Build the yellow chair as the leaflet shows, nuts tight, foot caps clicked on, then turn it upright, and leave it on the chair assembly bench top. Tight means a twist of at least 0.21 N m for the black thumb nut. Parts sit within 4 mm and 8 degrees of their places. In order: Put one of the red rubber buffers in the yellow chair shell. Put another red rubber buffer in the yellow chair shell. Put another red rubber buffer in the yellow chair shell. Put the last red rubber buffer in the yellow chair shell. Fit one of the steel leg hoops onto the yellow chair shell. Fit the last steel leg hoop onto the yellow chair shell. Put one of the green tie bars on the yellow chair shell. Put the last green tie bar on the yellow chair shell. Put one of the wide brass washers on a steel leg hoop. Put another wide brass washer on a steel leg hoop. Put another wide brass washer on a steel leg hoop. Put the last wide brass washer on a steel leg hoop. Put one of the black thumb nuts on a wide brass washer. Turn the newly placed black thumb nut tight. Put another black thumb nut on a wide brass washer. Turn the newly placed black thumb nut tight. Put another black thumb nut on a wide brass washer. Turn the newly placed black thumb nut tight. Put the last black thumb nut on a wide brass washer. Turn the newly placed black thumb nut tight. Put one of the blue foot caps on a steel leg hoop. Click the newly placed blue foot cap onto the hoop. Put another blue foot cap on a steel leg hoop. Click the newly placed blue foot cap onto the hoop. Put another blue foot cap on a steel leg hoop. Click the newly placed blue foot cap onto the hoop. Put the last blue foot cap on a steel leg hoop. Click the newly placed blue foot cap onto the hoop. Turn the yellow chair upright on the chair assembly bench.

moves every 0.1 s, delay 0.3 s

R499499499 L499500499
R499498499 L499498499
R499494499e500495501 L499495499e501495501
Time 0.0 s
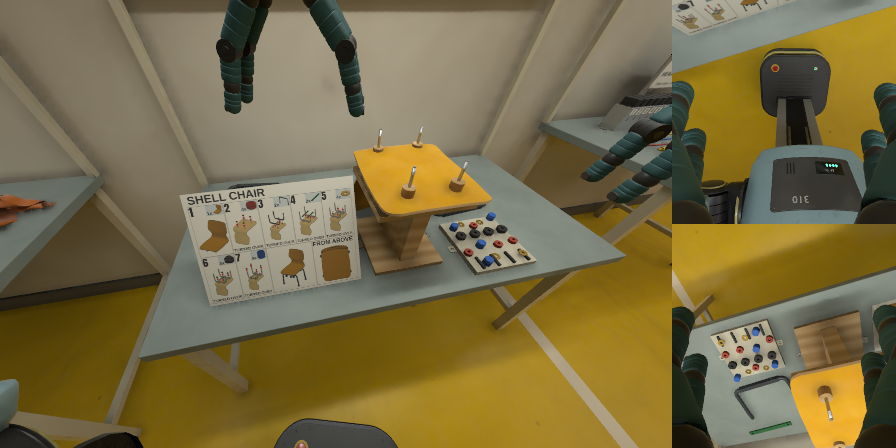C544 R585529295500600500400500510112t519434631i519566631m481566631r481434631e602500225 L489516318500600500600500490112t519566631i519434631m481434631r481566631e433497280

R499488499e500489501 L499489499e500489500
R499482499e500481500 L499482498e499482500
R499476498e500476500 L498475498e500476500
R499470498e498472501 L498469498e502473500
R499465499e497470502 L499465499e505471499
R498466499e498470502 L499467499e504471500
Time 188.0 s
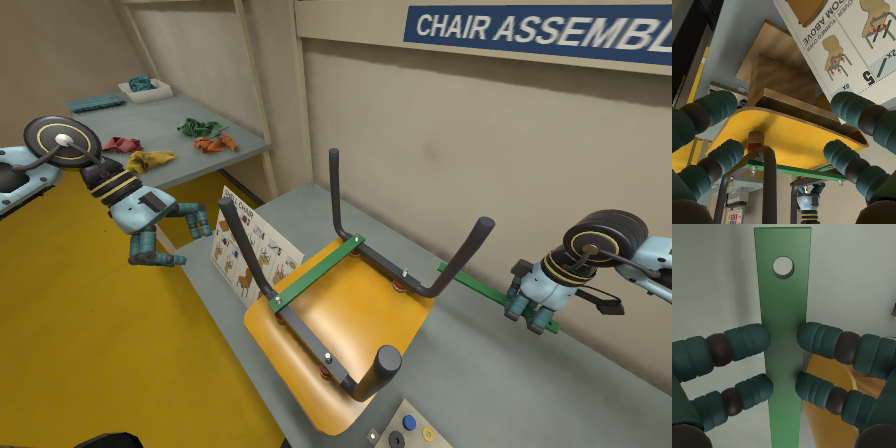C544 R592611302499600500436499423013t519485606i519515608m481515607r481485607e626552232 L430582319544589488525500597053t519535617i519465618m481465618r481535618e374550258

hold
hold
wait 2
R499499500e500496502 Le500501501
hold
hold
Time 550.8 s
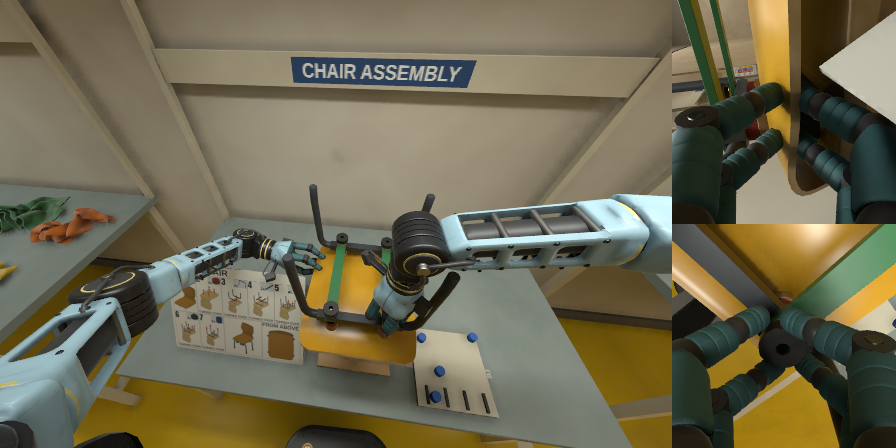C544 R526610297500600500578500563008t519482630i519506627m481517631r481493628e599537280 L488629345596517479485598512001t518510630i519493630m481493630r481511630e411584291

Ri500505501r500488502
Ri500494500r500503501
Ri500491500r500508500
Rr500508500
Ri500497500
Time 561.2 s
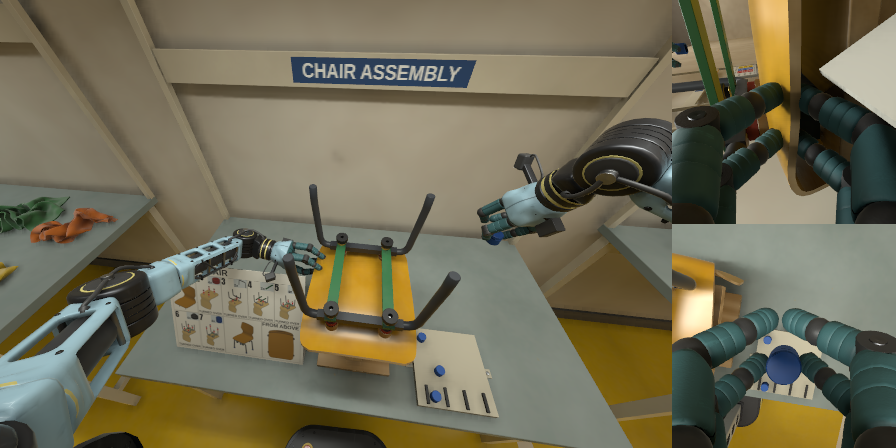C544 R580577330498591541600500507006t518487629i519509628m481518631r481482631e623542244 L487629345596517480485598512001t518510630i519493630m481493631r481511630e411584292

R432471509500491501500r500522490
R427485511500493501500t500501499i500497498m500483493r500517493
R425494512500494500500t500494502i500507503m500493498r500507498e460477543
R424500512500495500500t500492503i500511504m500497499r500503499e456479541
R424502513501495501500t500494502i500509503e452481539
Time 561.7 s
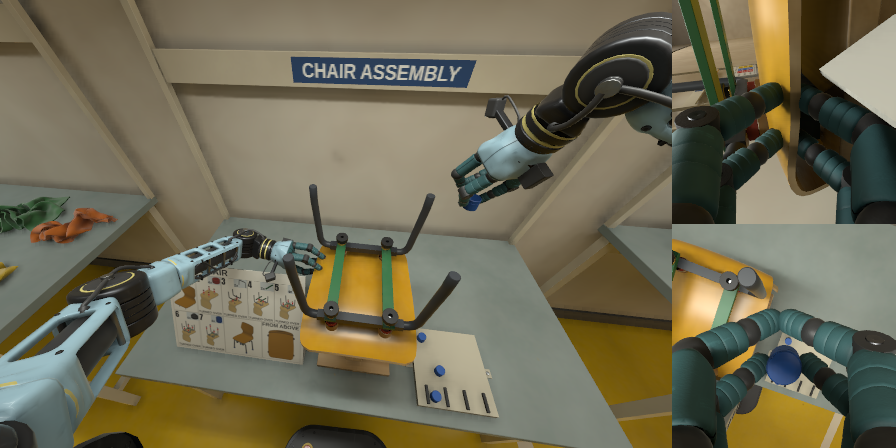C544 R561559333491591540597500522000t518492627i519504626m481517631r481483631e615530257 L488629345596517480485598512001t518510630i519493630m481493631r481511630e411584292

R424503513501496501500t500502499i500499499m500489496r500511496
R424503513501496501500t500509497i500488495m500481493r500519493
R424503513501496501500t500511496i500484493m500478491r500522491
R425503513501495501500t500507497i500489495
R426503512501495501500t500501499i500497499m500483493r500518493
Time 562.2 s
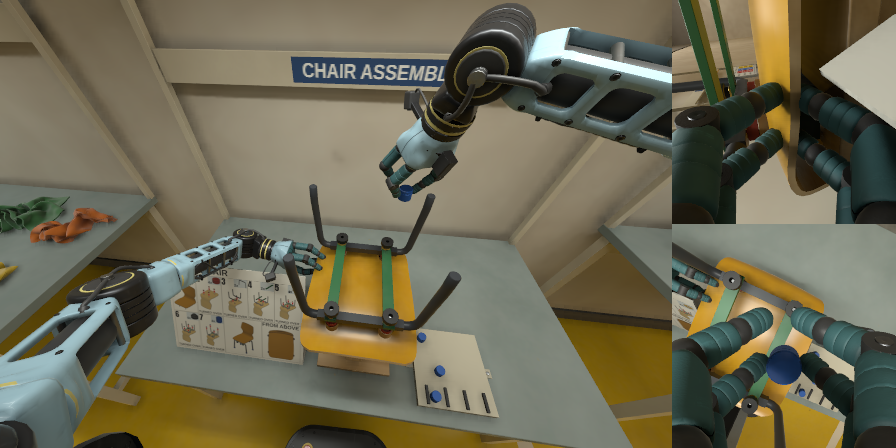C544 R528558340489592538595500530007t518487629i519511628m481518631r481482631e598521273 L488629345596517480485598512001t518510630i519493630m481493631r481511630e411584291

R434502511501496501500t500494502i500507503m500493498r500508498
R445502509501497501500t500492503i500511504m500497499r500504499
R462501506t500494502i500509503
Rt500501499i500499499m500490496r500511496
R493500501502499501500t500509497i500488495m500482493r500518493
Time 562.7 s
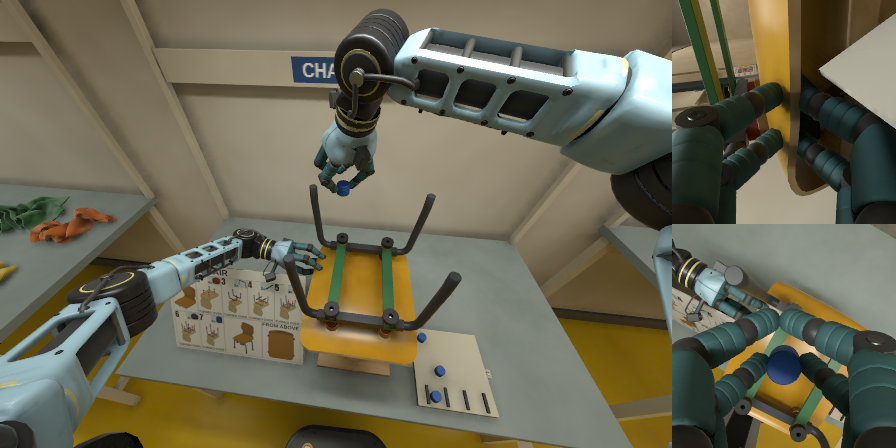C544 R500559345486592537594500535002t518489628i519507627m481518631r481482631e575519285 L488629345596517480485598512001t518510630i519493630m481493631r481511630e411584291

Rt500511496i500485493m500478491r500522490
hold
Rt500502499i500497498m500483493r500518492
R501499498t500495502i500506503m500492498r500508498
Rt500492503i500511504m500497499r500503499
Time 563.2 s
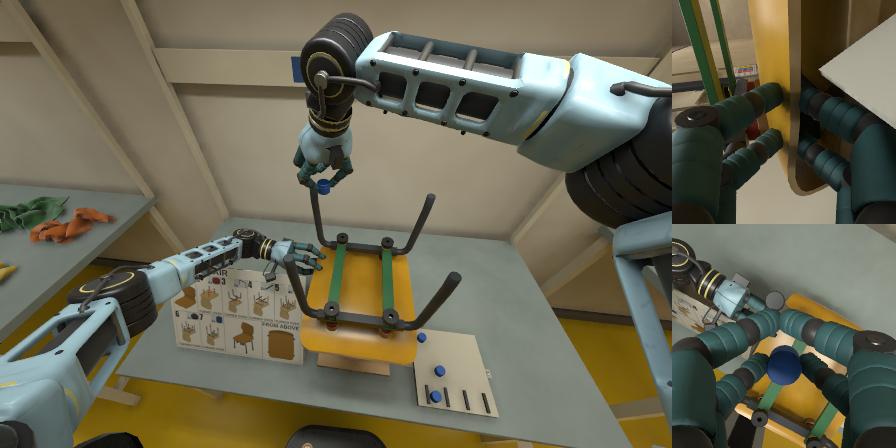C544 R492560347485591538593500537000t518492627i519504626m481517630r481483631e566520287 L488629345596517480485598512001t518510630i519493630m481493631r481511630e411584291

Rt500494502i500509504
R502499498t500501500i500499500m500490497r500510497
Rt500508497i500489495m500482493r500518493
R502499498t500510495i500485492m500478490r500522490
Rt500507497i500489495m500479491r500521491
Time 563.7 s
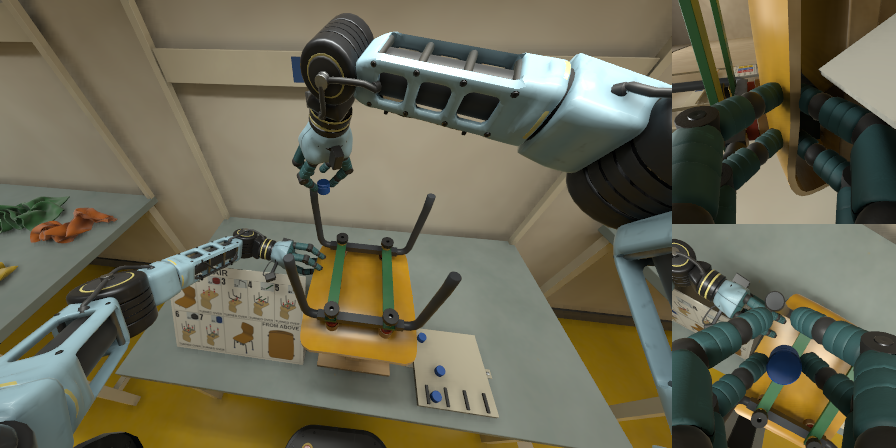C544 R492559347485591538593500537011t518485630i519513629m481518631r481481631e566520287 L488629345596517480485598512001t518510630i519493630m481493631r481511630e411584291

Rt500501500i500498500m500484494r500516494
Rt500494502i500508503m500494498r500506498
R500499499t500492503i500511504m500497499r500503499
R496500506t500496502i500506502m500494498r500506498
R491501514t500504499i500496498m500487495r500514495
R486502522t500510495i500486493m500479491r500522491
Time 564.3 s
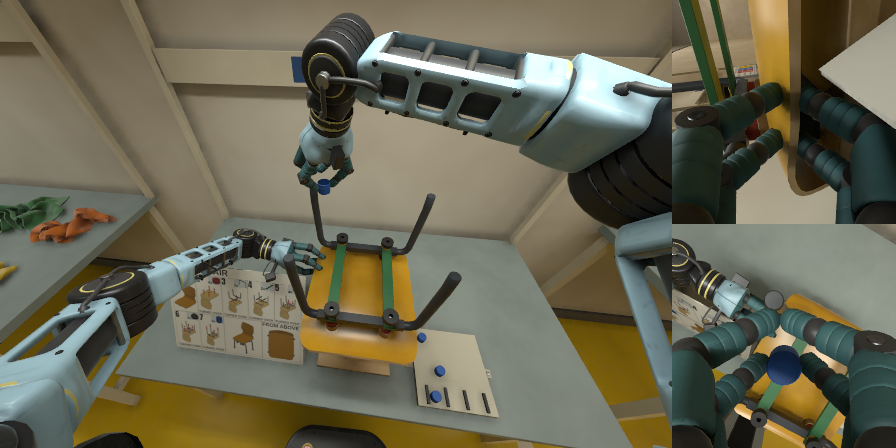C544 R492559347485591538593500537002t518489628i519507627m481518631r481482631e566520287 L488629345596517480485598512001t518510630i519493630m481493631r481511630e411584291

R484502525t500509496i500486494m500478491
R486503521t500505498i500492497m500479492
R491504515t500498501i500503501m500488496r500512495
R495505508t500492503i500511504m500497499r500503499
R498506503
